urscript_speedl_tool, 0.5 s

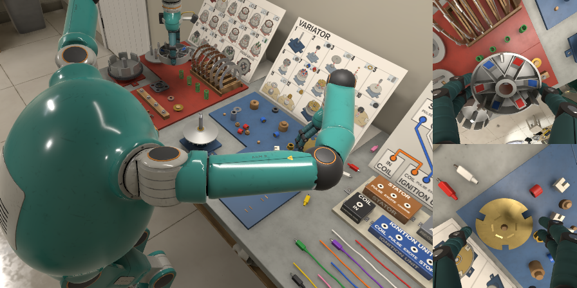R 347 745 748, 0 100 0, -99 0 -15, 110, tips 0 -64 145, 12 63 147, -12 63 147. L -123 616 1059, 0 100 0, 6 0 -100, 101, tips 0 61 145, 12 -56 146, -12 -56 147. Base. Camera 1644, 3 71 70, 100 -4 0

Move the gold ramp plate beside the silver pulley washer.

speedl(in_tool([-0.001, -0.001, 0.018, 0.00, 0.00, 0.00]), a=5) # right
rq_move(33) # right
set_thumb([0.000, 0.000, 0.000]) # right
set_index([0.000, 0.000, 0.000]) # right
set_middle([0.000, 0.000, 0.000]) # right
speedl(in_tool([0.000, 0.000, 0.000, 0.00, 0.00, 0.00]), a=5) # left
rq_move(82) # left
set_thumb([0.000, 0.000, 0.000]) # left
set_index([0.000, 0.000, 0.000]) # left
set_middle([0.000, 0.000, 0.000]) # left
set_base([0.000, 0.000, 0.000])
